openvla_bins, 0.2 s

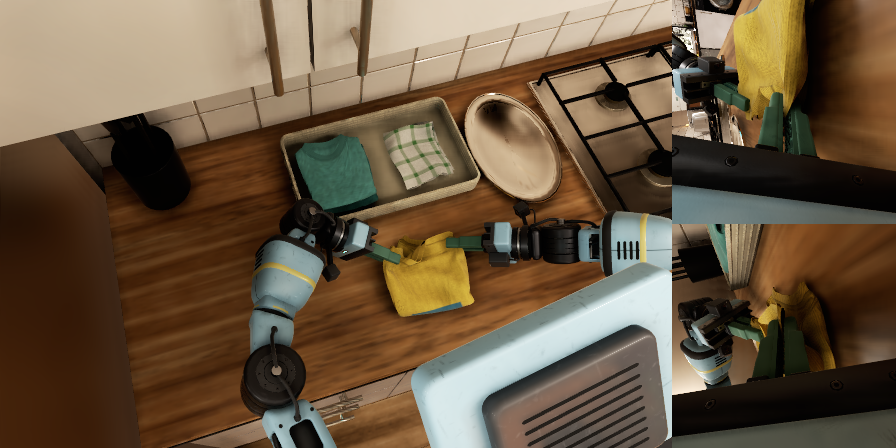R 243 42 1083, -89 3 45, 43 39 82, 4. L 115 71 1068, 86 36 35, -44 22 87, 4. Base. Camera 1944, 1 -42 -91

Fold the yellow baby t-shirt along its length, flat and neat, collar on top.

128 128 128 128 128 128 3 128 129 129 127 124 118 5 128 128 128
